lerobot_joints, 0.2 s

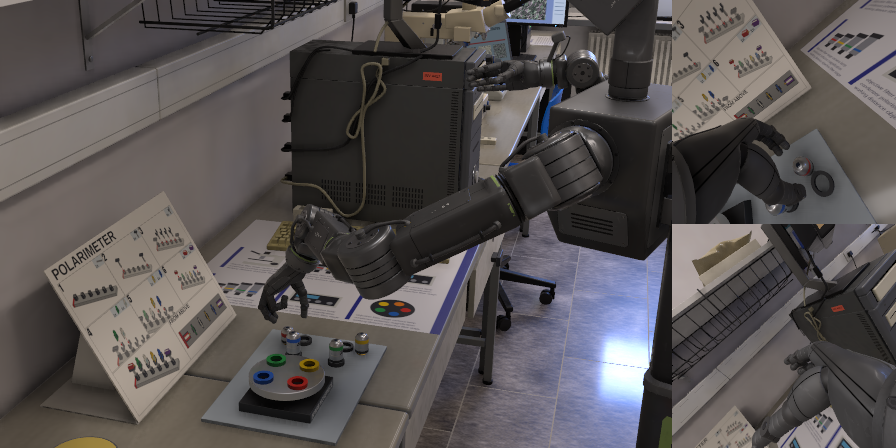R joints 6 43 33 139 70 -68 91, 443 -273 471, 48 86 -15, 87 -49 -6, 81, tips 13 -10 103, 18 89 104, 3 90 105, -11 90 102, -24 88 86. L joints 55 35 -70 79 37 -74 74, 591 212 71, -16 -9 -98, -87 -46 19, 46, tips 13 -10 105, 20 -69 106, 5 -69 105, -9 -34 55, -18 -33 50. Torso joints 779. Base. Camera -402 1450 871, 54 -76 -36, -81 -58 0
{"right_j1.pos": 6.4, "right_j2.pos": 42.6, "right_j3.pos": 32.9, "right_j4.pos": 139.4, "right_j5.pos": 69.6, "right_j6.pos": -68.1, "right_j7.pos": 90.8, "right_grip.pos": 100, "right_thumb_x.pos": 12.5, "right_thumb_y.pos": -10.4, "right_thumb_z.pos": 103.3, "right_index_x.pos": 17.8, "right_index_y.pos": 89.0, "right_index_z.pos": 104.3, "right_middle_x.pos": 3.3, "right_middle_y.pos": 89.6, "right_middle_z.pos": 105.3, "right_ring_x.pos": -10.6, "right_ring_y.pos": 89.9, "right_ring_z.pos": 102.2, "right_little_x.pos": -23.6, "right_little_y.pos": 87.8, "right_little_z.pos": 85.8, "left_j1.pos": 54.7, "left_j2.pos": 35.1, "left_j3.pos": -70.3, "left_j4.pos": 79.3, "left_j5.pos": 37.1, "left_j6.pos": -74.1, "left_j7.pos": 74.2, "left_grip.pos": 57, "left_thumb_x.pos": 12.6, "left_thumb_y.pos": -10.1, "left_thumb_z.pos": 104.6, "left_index_x.pos": 19.8, "left_index_y.pos": -68.9, "left_index_z.pos": 105.5, "left_middle_x.pos": 5.1, "left_middle_y.pos": -68.6, "left_middle_z.pos": 105.3, "left_ring_x.pos": -8.6, "left_ring_y.pos": -33.5, "left_ring_z.pos": 55.2, "left_little_x.pos": -17.7, "left_little_y.pos": -32.6, "left_little_z.pos": 50.0, "t1.pos": 779.4, "forward.pos": 0.0, "left.pos": 0.0, "turn_left.pos": 0.0}

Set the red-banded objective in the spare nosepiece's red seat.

{"right_j1.pos": 6.4, "right_j2.pos": 42.6, "right_j3.pos": 32.9, "right_j4.pos": 139.4, "right_j5.pos": 69.6, "right_j6.pos": -68.1, "right_j7.pos": 90.7, "right_grip.pos": 100, "right_thumb_x.pos": 12.5, "right_thumb_y.pos": -10.3, "right_thumb_z.pos": 103.3, "right_index_x.pos": 17.8, "right_index_y.pos": 89.0, "right_index_z.pos": 104.3, "right_middle_x.pos": 3.3, "right_middle_y.pos": 89.6, "right_middle_z.pos": 105.3, "right_ring_x.pos": -10.6, "right_ring_y.pos": 89.9, "right_ring_z.pos": 102.2, "right_little_x.pos": -23.6, "right_little_y.pos": 87.8, "right_little_z.pos": 85.8, "left_j1.pos": 53.9, "left_j2.pos": 34.0, "left_j3.pos": -70.5, "left_j4.pos": 76.9, "left_j5.pos": 36.3, "left_j6.pos": -72.3, "left_j7.pos": 73.9, "left_grip.pos": 47, "left_thumb_x.pos": 12.6, "left_thumb_y.pos": -15.0, "left_thumb_z.pos": 104.6, "left_index_x.pos": 19.8, "left_index_y.pos": -63.9, "left_index_z.pos": 105.5, "left_middle_x.pos": 5.1, "left_middle_y.pos": -63.6, "left_middle_z.pos": 105.3, "left_ring_x.pos": -8.6, "left_ring_y.pos": -33.6, "left_ring_z.pos": 54.9, "left_little_x.pos": -18.1, "left_little_y.pos": -32.6, "left_little_z.pos": 50.2, "t1.pos": 779.3, "forward.pos": 0.0, "left.pos": 0.0, "turn_left.pos": 0.0}
